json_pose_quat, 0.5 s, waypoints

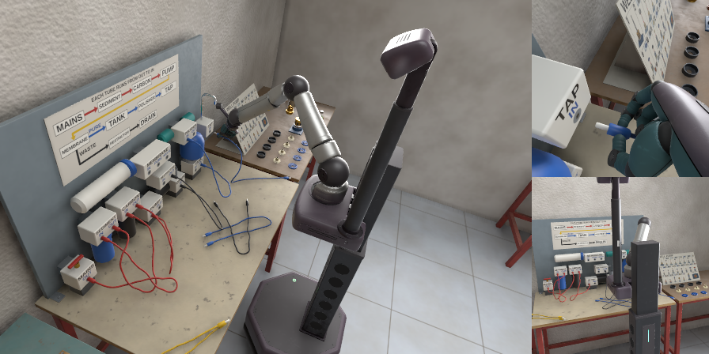R 667 -306 208, 50 15 -85, -1 -98 -17, 2, tips 17 34 107, 19 56 108, 6 46 60, -10 44 54, -23 43 49. Base. Camera 44 1063 1161, 19 -76 -62, -93 -35 14
{"arm": {"position": [0.667, -0.306, 0.208], "rotation": [0.083, -0.962, 0.025, -0.258], "gripper": 0.002, "thumb": [0.017, 0.034, 0.107], "index": [0.019, 0.056, 0.108], "middle": [0.006, 0.046, 0.060], "ring": [-0.010, 0.044, 0.054], "little": [-0.023, 0.043, 0.049]}, "base": [0.000, 0.000, 0.000]}

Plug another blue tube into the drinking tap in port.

{"arm": {"position": [0.667, -0.304, 0.208], "gripper": 0.000, "thumb": [0.019, 0.051, 0.097], "index": [0.022, 0.038, 0.095], "middle": [0.006, 0.045, 0.061], "ring": [-0.010, 0.044, 0.055], "little": [-0.022, 0.042, 0.050]}}
